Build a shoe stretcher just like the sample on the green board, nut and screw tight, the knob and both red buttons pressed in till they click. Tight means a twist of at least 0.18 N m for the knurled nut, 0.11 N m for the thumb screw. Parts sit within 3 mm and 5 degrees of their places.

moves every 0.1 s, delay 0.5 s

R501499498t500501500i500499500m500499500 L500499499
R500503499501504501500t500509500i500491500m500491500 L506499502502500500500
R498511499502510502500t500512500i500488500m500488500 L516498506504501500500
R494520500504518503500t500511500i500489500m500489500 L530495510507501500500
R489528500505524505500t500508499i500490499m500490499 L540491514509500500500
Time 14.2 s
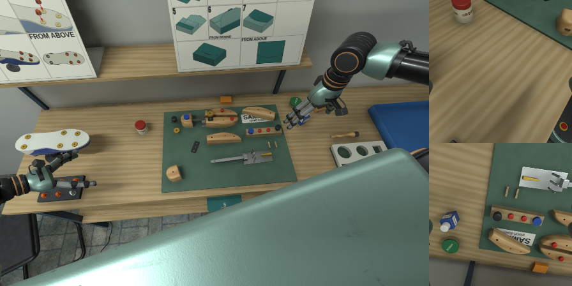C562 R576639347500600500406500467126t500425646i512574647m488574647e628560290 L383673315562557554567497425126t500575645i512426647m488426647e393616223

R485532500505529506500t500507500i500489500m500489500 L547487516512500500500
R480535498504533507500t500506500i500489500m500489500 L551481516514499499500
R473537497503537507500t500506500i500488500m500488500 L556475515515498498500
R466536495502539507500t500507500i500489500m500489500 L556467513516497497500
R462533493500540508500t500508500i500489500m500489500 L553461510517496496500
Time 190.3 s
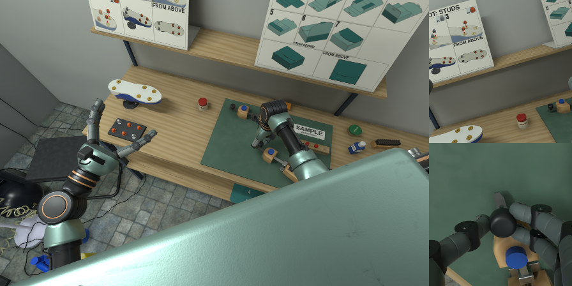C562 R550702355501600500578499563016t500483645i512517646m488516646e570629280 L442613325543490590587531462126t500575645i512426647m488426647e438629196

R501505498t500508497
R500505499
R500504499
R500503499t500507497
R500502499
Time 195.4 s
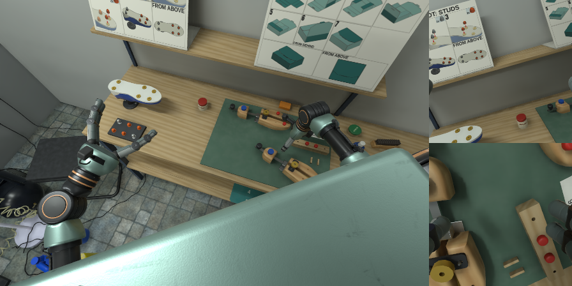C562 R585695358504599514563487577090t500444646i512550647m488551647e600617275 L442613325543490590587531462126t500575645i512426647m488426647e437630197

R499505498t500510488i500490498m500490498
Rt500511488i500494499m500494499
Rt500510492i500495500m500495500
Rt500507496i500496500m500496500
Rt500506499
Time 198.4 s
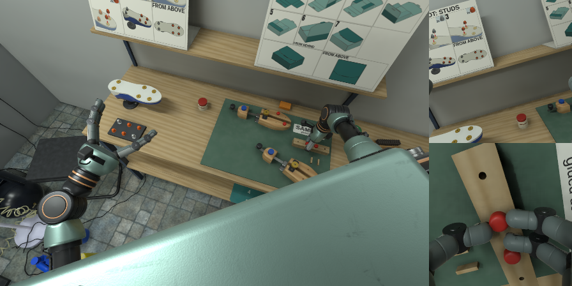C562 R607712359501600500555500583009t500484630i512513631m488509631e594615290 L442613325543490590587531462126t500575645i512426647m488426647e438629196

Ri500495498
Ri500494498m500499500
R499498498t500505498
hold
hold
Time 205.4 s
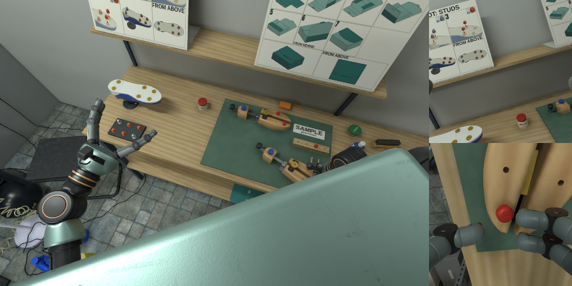C562 R601704310500600500536500593026t500478629i512521631m488521630e623594254 L442613325543490590587531462126t500575645i512426647m488426647e438630197

hold
R499500499
R499502499
R499503499
R500503499
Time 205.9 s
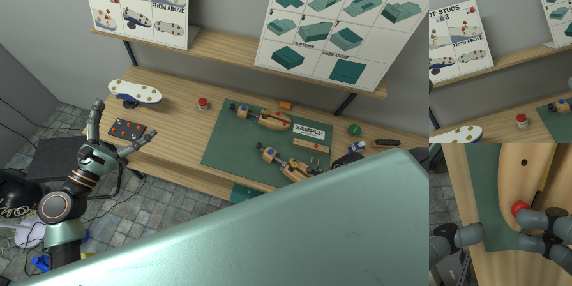C562 R601706308500600500536500593026t500478629i512521631m488521630e623594252 L442613325543490590587531462126t500575645i512426647m488426647e438630197

Ri500502502
R500502500
Ri500504503
R500502499i500504504
R500503499i500505504
Ri500506504
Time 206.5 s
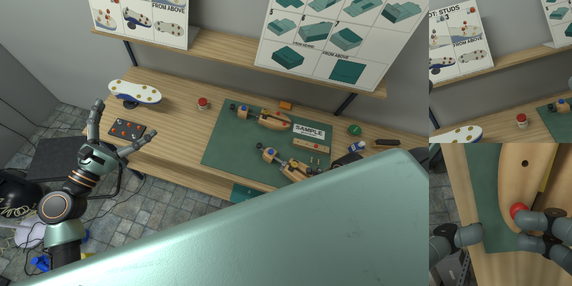C562 R601707308500600501536499593025t500478629i512519629m488521630e622596252 L442613325543489590587531462126t500575645i512426647m488426647e438630197

Ri500506505
Ri500507505
R500502500i500507506
Ri500507505
Ri500507505
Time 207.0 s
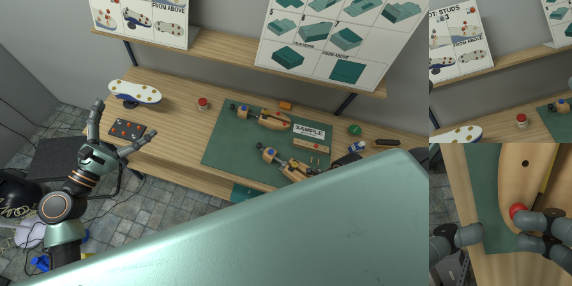C562 R601707308500600501536499593024t500478629i512518628m488521630e622596252 L442613325543489590587531462126t500575645i512426647m488426647e438630197

Ri500507505
Ri500508505
R500496500500502500500
R501486500500504500500
R504479511502510499500t500502500i500498499m500499500
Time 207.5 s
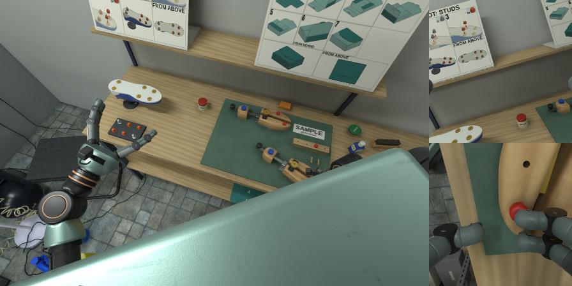C562 R601707308500600501536499593025t500478629i512520630m488521630e622596252 L442613325543489590587531462126t500575645i512426647m488426647e438630197

R508477529505517497500t500504498i500492495m500497499
R513480547507522496500t500501500i500506496m500499500
R517484558507525497500i500501498
R520487562505526499500t500499500i500497499m500499500
R520491561501525502500t500503498i500490498m500496499
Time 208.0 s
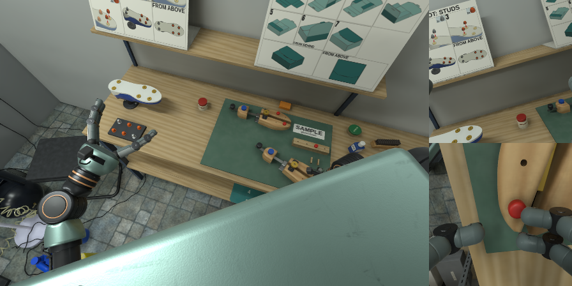C562 R601704308501600501540499592029t500478629i512527635m488521630e625591255 L442613325543490590587531462126t500575645i512426647m488426647e438630197

R518495555497522504500t500499500i500495500m500500501
R516499550495520506500t500499501m500501501
R512503540495516505500m500502501
R506509525496510503500
R502513509498504501500
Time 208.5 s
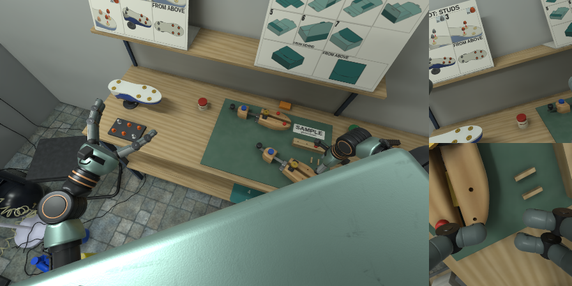C562 R610696335507599509573489568024t500480629i512523630m488519630e622595267 L442613325543490590587531462126t500575645i512426647m488426647e438630197

R501509500
hold
R500499498
hold
hold
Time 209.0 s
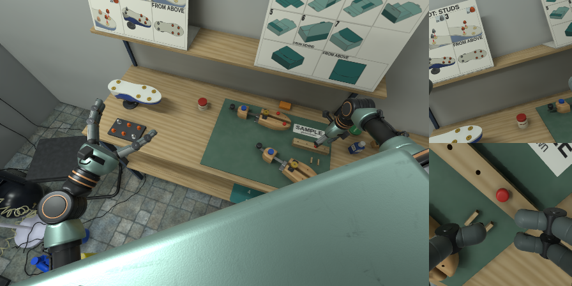C562 R615698355499600499589501545023t500479630i512520630m488519631e608608283 L442613325543490590587531462126t500575645i512426647m488426647e438629196

hold
R499508500
R499517500501500499500
R499522500
R499520500
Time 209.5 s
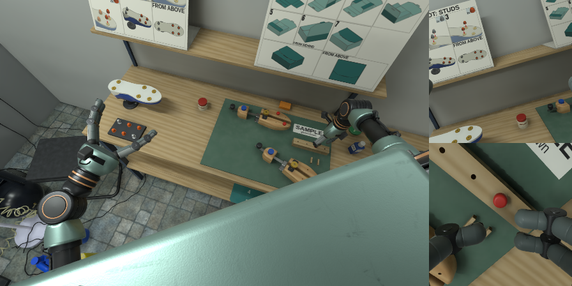C562 R616700355500600499589501545023t500479630i512520630m488519631e607608284 L442613325543490590587531462126t500575645i512426647m488426647e438630197

R499517500501500500500
R499513499
R500507498
hold
hold
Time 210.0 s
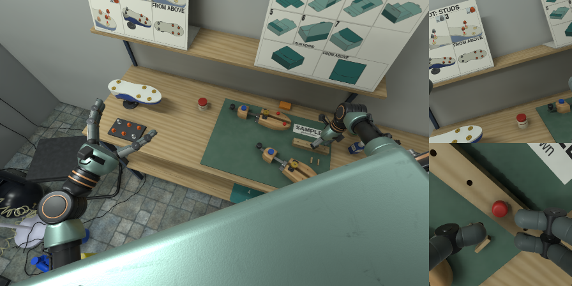C562 R616707356500600500589500545023t500479630i512520630m488519631e601612287 L442613325543490590587531462126t500575645i512426647m488426647e438630196

Rt500505500i500496500m500496500
Rt500506500i500495500m500495500
Rm500495500
Rt500504500i500495500m500495500
Ri500495500m500495500
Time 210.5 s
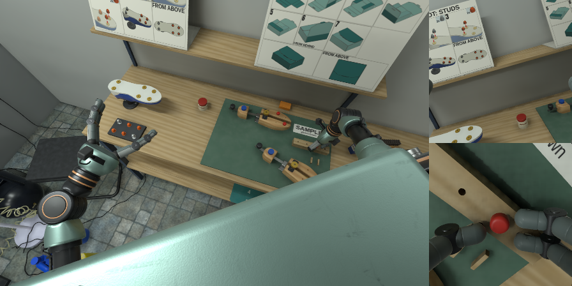C562 R616712356500600501589500545023t500479630i512520630m488519631e598613289 L442613325543490590587531462126t500575645i512426647m488426647e438629196

Rt500503500i500495500m500495500
Rt500498500i500501500m500495500
Ri500501500m500495500
Rm500495500
Rt500502499i500498499m500500499
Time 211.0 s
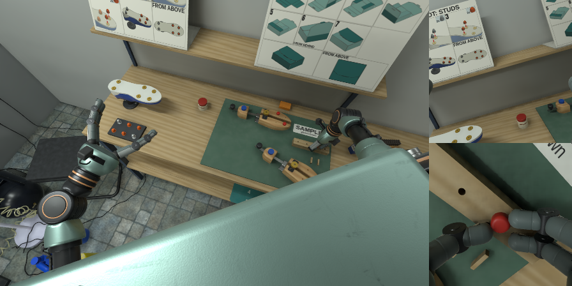C562 R616712356500600501589500545011t500486630i512514631m488512631e598613289 L442613325543490590587531462126t500575645i512426647m488426647e438630196

Rt500505498i500496498m500499498
Rt500506497i500494498m500499498
Rt500505498i500495498
hold
R500499498
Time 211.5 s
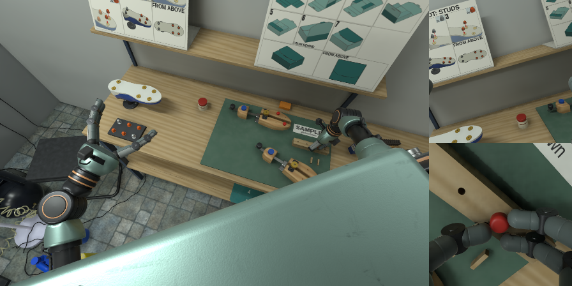C562 R616712356500600501589500545009t500484630i512514631m488506631e598613289 L442613325543490590587531462126t500575645i512426647m488426647e438630196

Ri500494498m500499500
hold
R499495499500499500500
R499488499500497500500
R495482491500493500500
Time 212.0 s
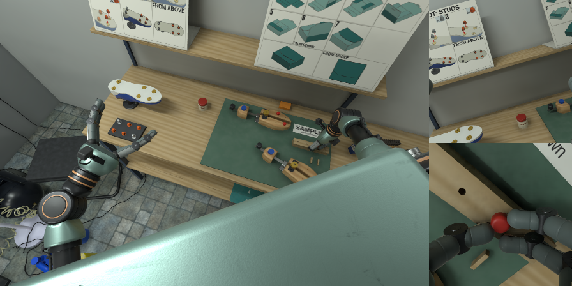C562 R616712356500600501589500545006t500486629i512514631m488505629e599613289 L442613325543490590587531462126t500575645i512426647m488426647e438630196

R488481476500488500500
R478484460500483500500
R472487450500479500500t500505498i500493497
R470490448500479501500
R473493454499482501500
R479497466499486501500
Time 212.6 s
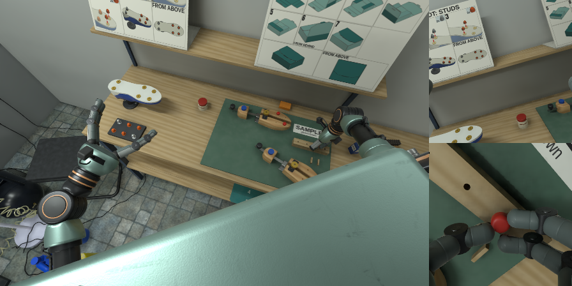C562 R614707353500600500586500551006t500486629i512514632m488505629e605611281 L442613325543490590587531462126t500575645i512426647m488426647e438629196

R487502479500491501500
R495504490500496500500
R498503496
hold
hold
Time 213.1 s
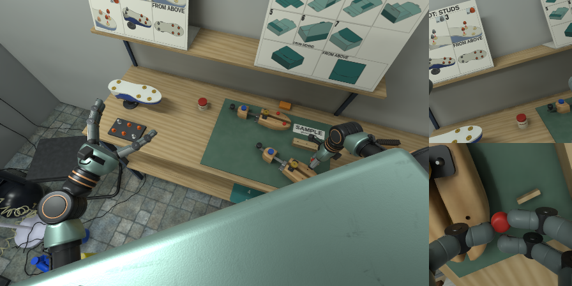C562 R601702331500600500565499576005t500487630i512514632m488505629e617603263 L442613325543489590587531462126t500575645i512426647m488426647e438630197

hold
R500501500500500501500
R500503500
R500504499
R499504499
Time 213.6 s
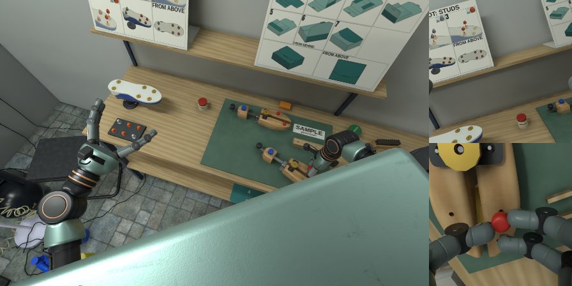C562 R599704326500600500560500580005t500487630i512514632m488505629e617603261 L442613325543490590587531462126t500575645i512426647m488426647e438630197

R499503500
R499503500
hold
R500500499
hold
hold
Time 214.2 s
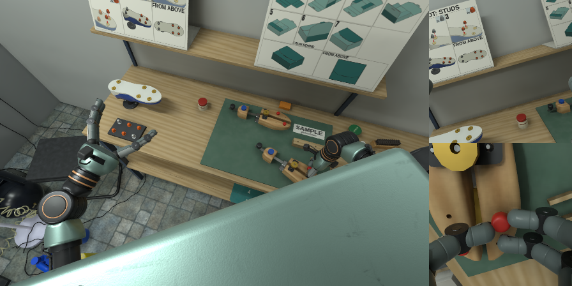C562 R599705327499600500560500580005t500487630i512514632m488505629e616605261 L442613325543490590587531462126t500575645i512426647m488426647e438630196

R500501499
R500503499
R499504499
R500505499
R500505499
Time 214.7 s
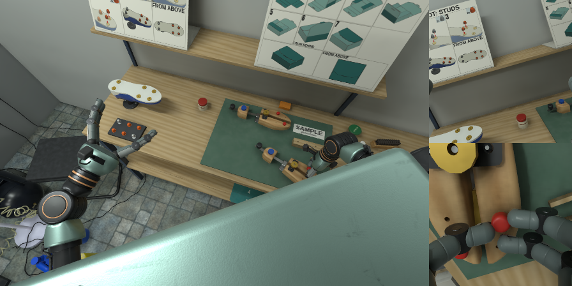C562 R599706327499600500560500580005t500487630i512514632m488505629e615606261 L442613325543490590587531462126t500575645i512426647m488426647e438630197

R500504500
R500504499
hold
hold
R500502499
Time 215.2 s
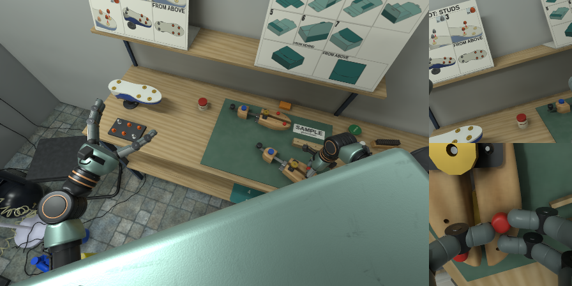C562 R600708327499600501560500580004t500487629i512513631m488505629e614607261 L442613325543489590587531462126t500575645i512426647m488426647e438630197

hold
hold
R500500500t500501500i500497499
R500498500t500500499i500499500
R500493500t500498500i500501500m500502500
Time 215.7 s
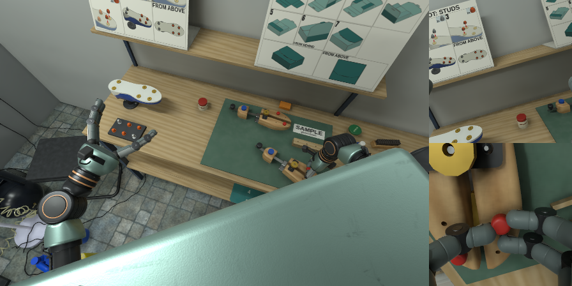C562 R599708327499600501560500580004t500488628i512513630m488505629e613607261 L442613325543490590587531462126t500575645i512426647m488426647e438630197

R500488500t500498500i500503500m500503500
R499485500t500497500i500504499m500505500
R499485499t500494499i500508500m500513501
R499489499t500492499i500506500m500513501
Rm500511501
R499499498500500500500t500498500m500506501
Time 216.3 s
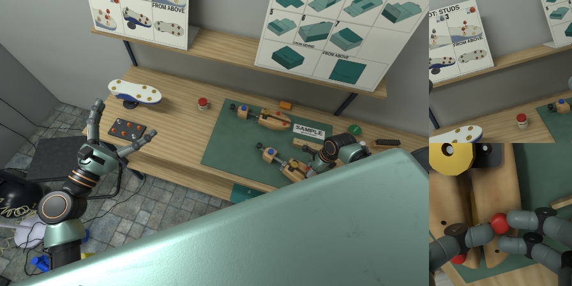C562 R599707327499600500560500580007t500485630i512514631m488505629e615606261 L442613325543490590587531462126t500575645i512426647m488426647e438630196

Rt500501500
hold
hold
R498501495
R496502491
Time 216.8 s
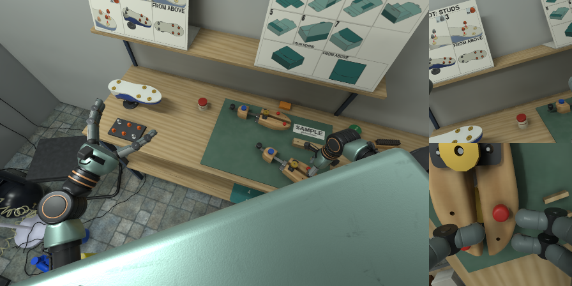C562 R599702327499600501560500580027t500476630i512521631m488519630e618602262 L442613325543489590587531462126t500575645i512426647m488426647e438630197

R495502488
R495503488
R497504492
R498504496
R499502499
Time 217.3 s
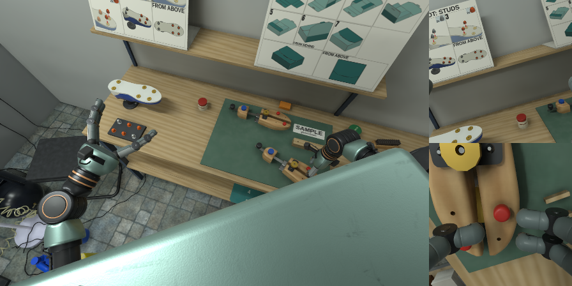C562 R599703326500600500560500580026t500478630i512521631m488521630e617602260 L442613325543490590587531462126t500575645i512426647m488426647e438630196

hold
hold
hold
hold
R500501499
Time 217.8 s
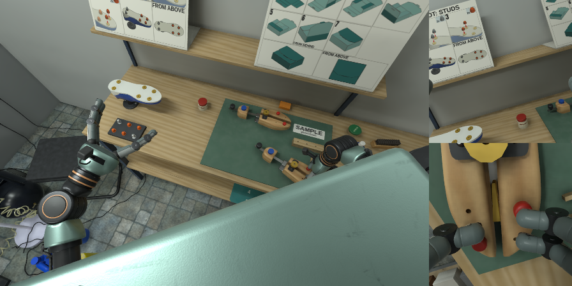C562 R597705322499600501560500580026t500478630i512521631m488521630e617604258 L442613325543490590587531462126t500575645i512426647m488426647e438630197

R499502499
R499503499
R500503499
hold
Ri500502502
R500503498i500503503
hold
